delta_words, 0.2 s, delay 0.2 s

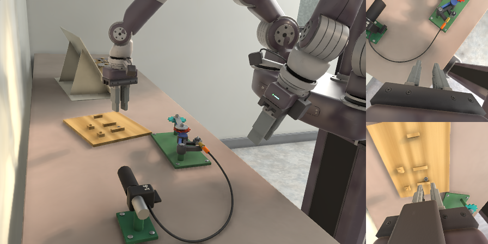R -171 336 1016, 0 100 -1, 76 0 65, 20. L 180 256 657, -29 92 26, 67 0 75, 30. Base. Camera 419, 3 34 94, 100 -7 0

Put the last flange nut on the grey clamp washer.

R left 7 down 13 away 4 cw 1 L right 0 B500500500
